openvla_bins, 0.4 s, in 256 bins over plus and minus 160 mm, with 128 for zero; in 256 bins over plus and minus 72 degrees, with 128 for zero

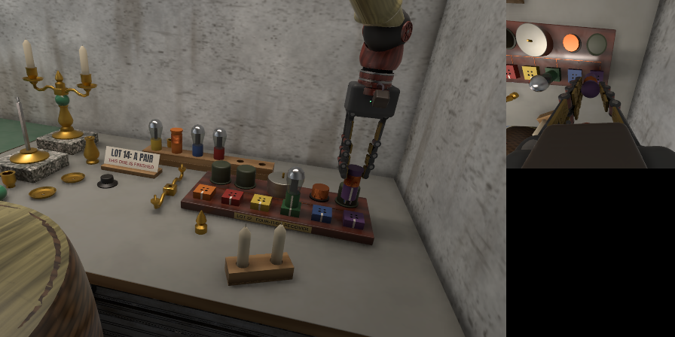R 223 -2 711, -8 91 40, 99 12 -7, 35. Camera 423, 8 -91 -40

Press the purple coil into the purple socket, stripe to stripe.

137 144 124 127 136 132 55
